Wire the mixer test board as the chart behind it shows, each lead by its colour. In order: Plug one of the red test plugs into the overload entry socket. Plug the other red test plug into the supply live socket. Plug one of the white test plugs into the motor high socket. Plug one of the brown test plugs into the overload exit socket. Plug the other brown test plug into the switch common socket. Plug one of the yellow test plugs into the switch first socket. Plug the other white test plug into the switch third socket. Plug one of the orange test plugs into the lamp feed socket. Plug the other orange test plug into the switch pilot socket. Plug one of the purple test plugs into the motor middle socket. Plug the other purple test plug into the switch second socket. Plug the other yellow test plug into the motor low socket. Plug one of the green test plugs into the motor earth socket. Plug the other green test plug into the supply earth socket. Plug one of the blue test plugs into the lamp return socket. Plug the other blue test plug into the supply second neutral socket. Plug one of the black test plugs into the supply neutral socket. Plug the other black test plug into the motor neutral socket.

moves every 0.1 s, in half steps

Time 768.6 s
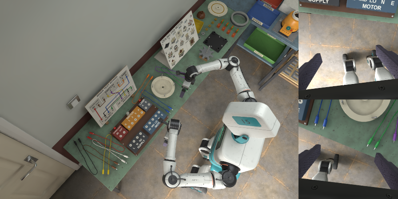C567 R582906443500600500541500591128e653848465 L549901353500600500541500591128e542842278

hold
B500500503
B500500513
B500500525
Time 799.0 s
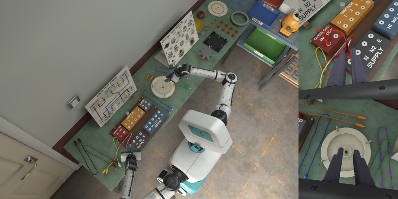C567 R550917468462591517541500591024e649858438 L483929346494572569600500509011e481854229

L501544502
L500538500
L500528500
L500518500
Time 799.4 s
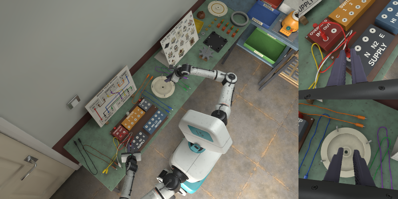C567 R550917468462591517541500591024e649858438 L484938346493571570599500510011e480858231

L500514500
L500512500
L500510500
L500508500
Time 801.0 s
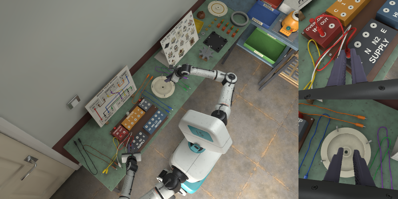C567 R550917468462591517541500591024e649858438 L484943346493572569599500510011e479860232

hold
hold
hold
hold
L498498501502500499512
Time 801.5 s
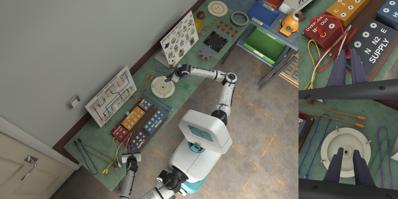C567 R550917468462591517541500591024e649858438 L484943346493572569599500510011e479860232

hold
hold
hold
L501498494
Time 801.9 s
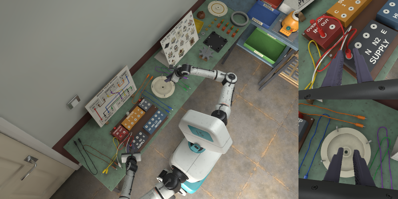C567 R550917468462591517541500591024e649858438 L483942346493571570599500510023e479860232

L503490487
L503478472497500500500
L503462449493500498500
L500464443478496492500
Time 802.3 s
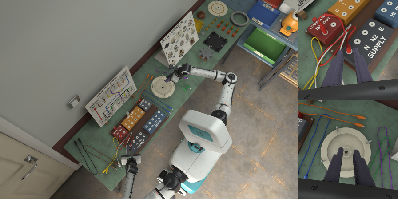C567 R550917468462591517541500591024e649858438 L484937339493573568599499510023e483856226

L501480450459494484500
L502492458446494477500
L501498460439492475500e448484573
L500500459433490477500e438478599
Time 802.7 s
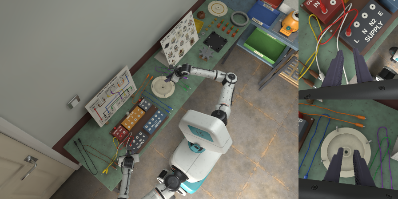C567 R550917468462591518542500591024e649858438 L484934329503593537598490518023e479852232

L497502458430488480500e441480615
L499504460429488483500
L497508461429488485500
L496512460432488488500
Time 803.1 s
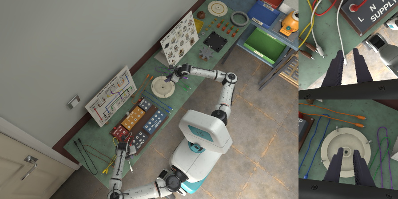C567 R550917468462591518542500591024e649857438 L483935320515598486594490532023e468849257

L497520461437490492500
L497526464449494495500
L500526477473498499500
L500522490
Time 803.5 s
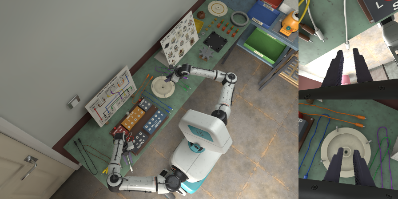C567 R550917468462591517541500591024e649857438 L483940313521586453592499539023e467853275

L499512496
hold
hold
L503512495497500500500
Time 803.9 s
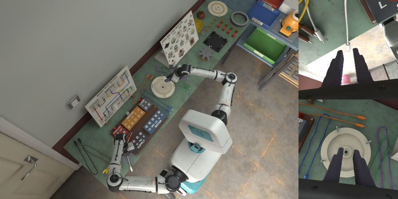C567 R550917468462591517541500591024e649857438 L483941313520586453592500539023e467853275

L506528488496502498500
L511544478493504498500
L511552473493504498500e503524510
L511546476e502516506
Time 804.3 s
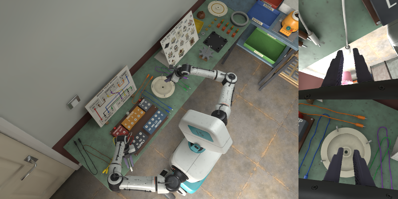C567 R550917468462591517541500591024e649857438 L485950308520583449593500537023e467858277

L508532481e502514496
L504518489e501508494
L503508495e500504497
L500504497
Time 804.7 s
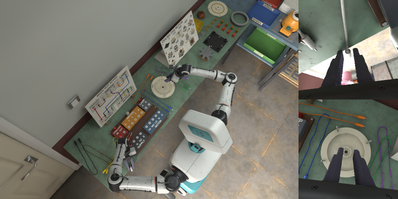C567 R550917468462591517541500591024e649857438 L486955306520583449593500537024e467860276

hold
hold
L502504499500500500477
hold
hold
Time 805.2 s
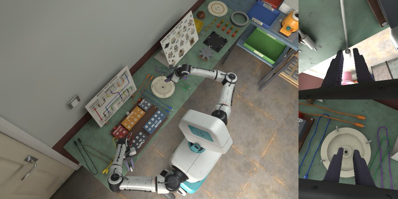C567 R550917468462591517541500591024e649857438 L486955306520584449593501537023e467860276

hold
hold
hold
L503504497
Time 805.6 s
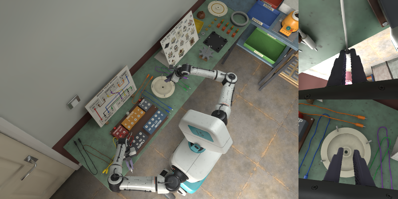C567 R550917468462591517541500591024e649857438 L486955306520584449593501537012e467860276

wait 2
L501496502
L501484507500500500500
L496456521506498508500
L494430533513496516500
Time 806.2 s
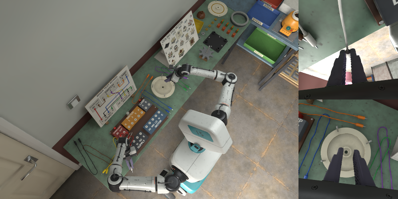C567 R550917468462591517541500591024e649857438 L485950308518585451593502537011e467857275

L491412543518494522500
L491402549521492526500
L490398552525490528500e501438476
L491398553528488529500e505436483
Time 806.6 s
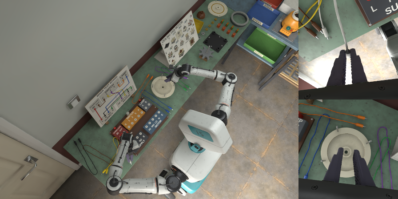C567 R550917468462591517541500591024e649858438 L483929318503594467589513544011e467845270

L499402562530488527500
L508412573531488529500
L525434588535488531500
L541454598537488530500
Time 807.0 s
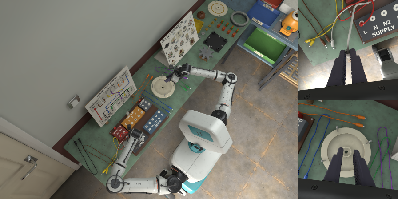C567 R550917468462591518541500591024e649857438 L486910334483598490580520556011e468834272

L550476603540488527500
L557492606541488526500e514484594
L561498605542488523500e523490608
L560500603540488521500e533496614
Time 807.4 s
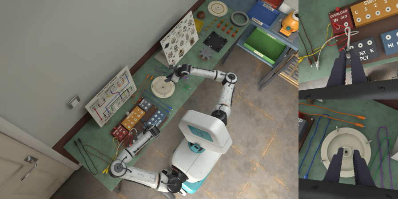C567 R550917468462591518541500591024e649857438 L498907357463591516571517569011e471831294

L560502603539490517500
L558510600538492515500
L548536582535494515500
L535564559531496513500
